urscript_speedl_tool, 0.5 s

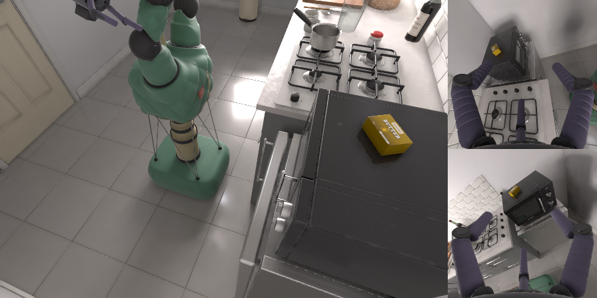R -210 254 596, 86 29 -42, -42 -4 -91, 102. L 195 239 976, -10 41 -91, -99 0 11, 102. Camera 1613, -1 79 62, 100 1 0

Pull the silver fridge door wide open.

speedl(in_tool([-0.136, -0.062, 0.100, 0.16, -0.09, -0.04]), a=5) # right
rq_move(0) # right
speedl(in_tool([0.000, 0.000, 0.000, 0.00, 0.00, 0.00]), a=5) # left
rq_move(0) # left
